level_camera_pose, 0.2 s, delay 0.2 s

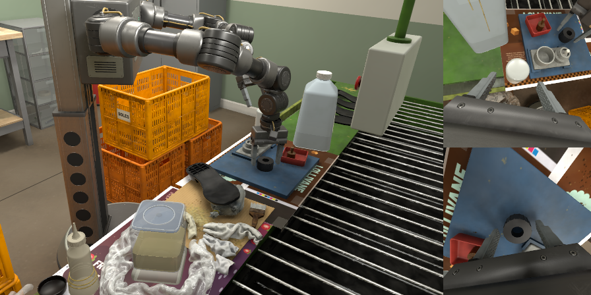R 181 595 1076, 0 100 0, -98 -1 -21, 75. L 173 498 1388, 35 82 -46, -79 0 -61, 85. Base. Camera 1438, 2 46 89, 100 -5 0
R545649519500600500402499479075 L543625597535582454421500439085 B500500500

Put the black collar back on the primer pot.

R545650519500600500402500479075
